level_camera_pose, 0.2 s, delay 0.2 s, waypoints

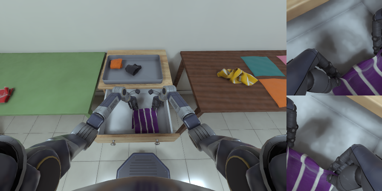R 82 765 393, -22 84 -50, -13 48 87, 0, tips 16 37 125, 22 52 126, 4 51 125, -12 47 122, -27 49 109. L -51 765 392, 32 81 -49, -12 -48 -87, 0, tips 14 -39 125, 21 -52 126, 6 -53 127, -13 -47 122, -28 -49 110. Base. Head 0 56. Camera 1491, 0 83 56, 100 0 0
R520691348478584450487548587000t500500500i500500500m500500500r500500500l500500500 L487691348532581451488452413000t500500500i500500500m500500500r500500500l500500500 B500500500 E500500

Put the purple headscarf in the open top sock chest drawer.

R520694351478583449487549586000t504535483i496479490m501490495r500501500 L487694351531581450488451414000t505462481i498522490m499512494 B500499500
